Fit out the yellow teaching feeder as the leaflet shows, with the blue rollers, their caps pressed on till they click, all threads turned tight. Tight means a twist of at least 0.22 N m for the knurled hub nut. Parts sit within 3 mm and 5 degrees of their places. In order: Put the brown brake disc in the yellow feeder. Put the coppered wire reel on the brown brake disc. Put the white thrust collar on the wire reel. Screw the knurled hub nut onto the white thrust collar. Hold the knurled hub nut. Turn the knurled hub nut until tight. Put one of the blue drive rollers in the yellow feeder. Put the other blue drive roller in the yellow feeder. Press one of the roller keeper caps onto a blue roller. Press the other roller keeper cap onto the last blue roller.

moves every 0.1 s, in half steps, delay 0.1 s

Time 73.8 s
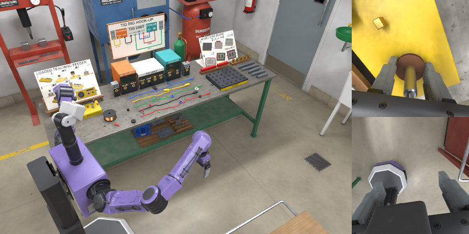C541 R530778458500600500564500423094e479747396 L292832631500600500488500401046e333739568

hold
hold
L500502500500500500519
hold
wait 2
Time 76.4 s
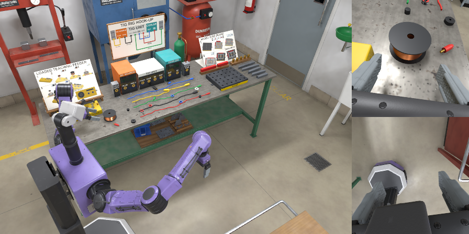C541 R530778458500600500564500423094e479747396 L355828623576547546552500414094e334731562

L519506504518480476500
hold
hold
L500500500
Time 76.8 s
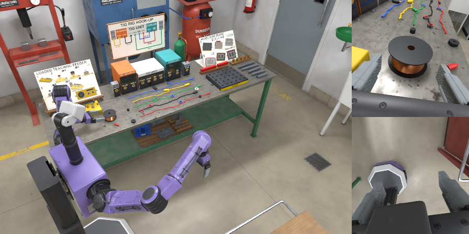C541 R530778458500600500564500423094e479747396 L359830624575531558561500421094e330734564

hold
hold
L505510505
L512522510
L522538518
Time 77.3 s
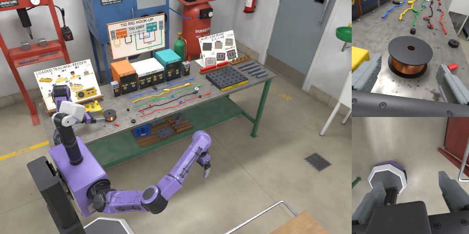C541 R530778458500600500564500423094e479747396 L359830624575531558561500421094e329735565

L531546522
L534540526
L531528524
L529512523
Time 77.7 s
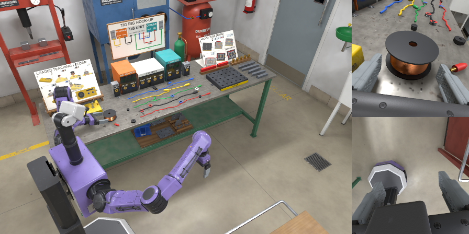C541 R530778458500600500564500423094e479747396 L364838628575531558561500421094e329742570

L529502521
L526500519e515504505
L524500518e515504505
L516500511e511502504
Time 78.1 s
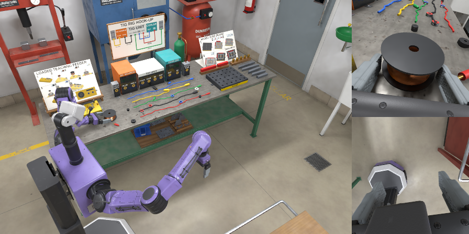C541 R530778458500600500564500423094e479747396 L369838632575531558561500421094e331743571

Le504502501
hold
L500498500500500498460
L500498500500500498460
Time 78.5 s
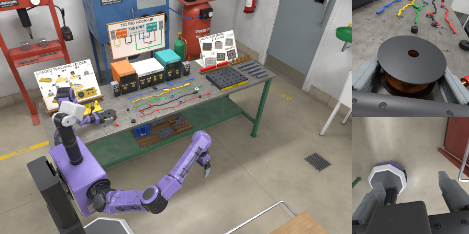C541 R530778458500600500564500423094e479747396 L371839633575531558561500421094e331743571

L500500500500500500460
L500500500500500500490
L500500500500500500490
L500500500500500500490
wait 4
L498484500
L496466501500498500500
L484434499500496500500
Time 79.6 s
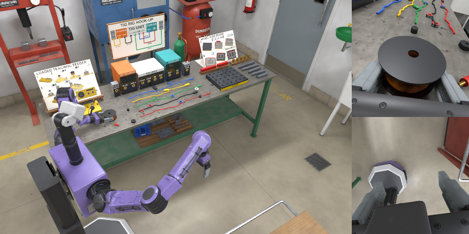C541 R530778458500600500564500423094e479747396 L370838633575531558561499421080e331741570

L464412495502494500500e507436452
L433404491502490498500e503436444
L406412488502486498500e513446451
L387426488502482498500e520458459
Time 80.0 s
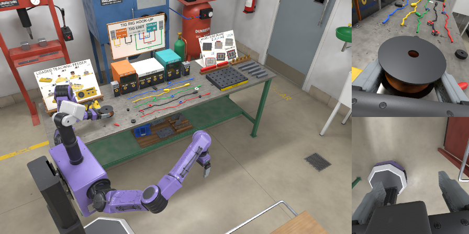C541 R530778458500600500564500423094e479747396 L363824632573532561565499424080e333731561

L382434489502480500500e520468466
L379442487502478500500e509476472
L377444486502478500500e506486480
L375448484502480500500e497490486
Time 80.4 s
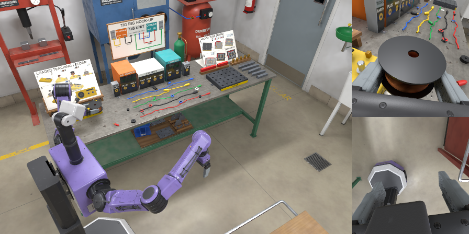C541 R530778458500600500564500423094e479747396 L343814630565532569573499432080e336725556

L373452485502480500500e496496493
L372456483502480500500e489500498
L370458481502478500500e479502498
L369462479502478500500e469504500
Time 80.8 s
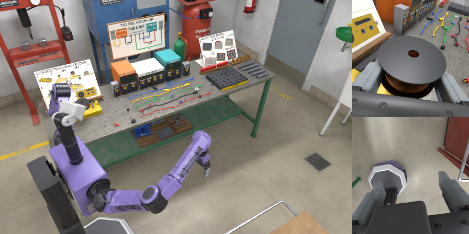C541 R530778458500600500564500423094e479747396 L321806627556532576581499441080e335725555

L367466479502478500500e469510508
L367470477502478500500e464514511
L365474478502478500500e455516509
L367478475502478500500e446518505
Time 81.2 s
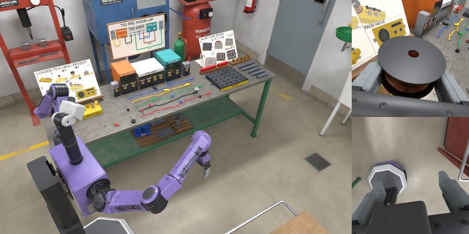C541 R530777458500600500564500423094e479747396 L298801624546532583588499452080e329726556

L364484474502478500500e448526514
L366490472502478500500e444532515
L366498472502478502500e437534512
L370508473502480502500e435542513
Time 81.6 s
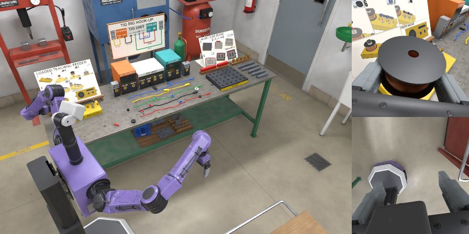C541 R529777458500600500564500423094e479747396 L275799620535532588593499463080e319731558

L378516473502480502500e438550518
L404520478502484500500
L435518482502488500500
L467508490
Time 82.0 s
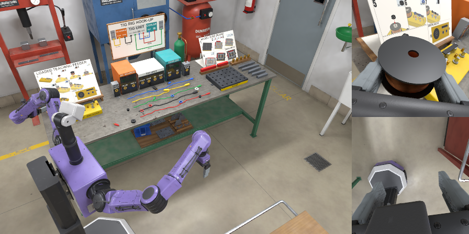C541 R529777458500600500564500423094e479747396 L255803616526532591596499473080e310739560

L486500493
hold
hold
hold
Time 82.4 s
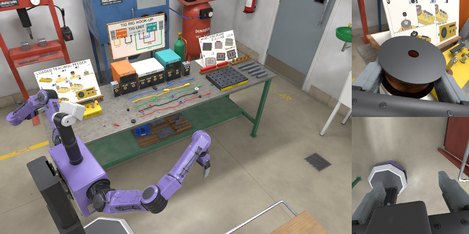C541 R529777458500600500564500423094e479747396 L252804615524532592597499475080e309739560

hold
hold
hold
L503492495
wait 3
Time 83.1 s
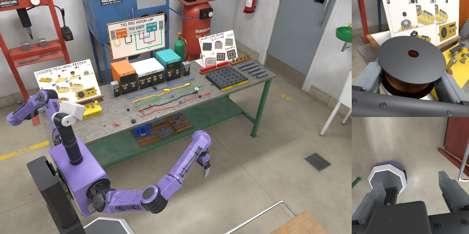C541 R529777458500600500564500423094e479747396 L252804615524532592597499475080e309739560

L513494504
L531494510
L560494523504500499500e543482510
L586494532e564476512
L610496541e580472511
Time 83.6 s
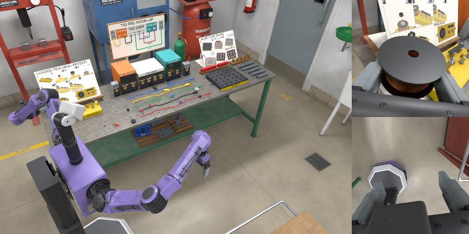C541 R529777458500600500564500423094e479747396 L258804617524531592597499475080e315737562

L623496545e589470505
L627496546502502502500e592472500
L623496543e587478497
L603500537
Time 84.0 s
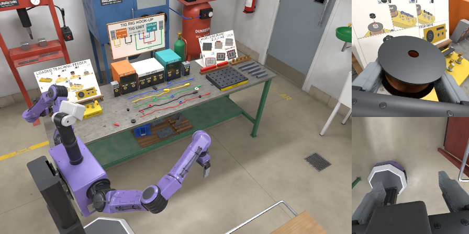C541 R530778458500600500564500423094e479747396 L279804626523531592597500475080e331732562

L577506528
L544518514
L519528504
L504534499
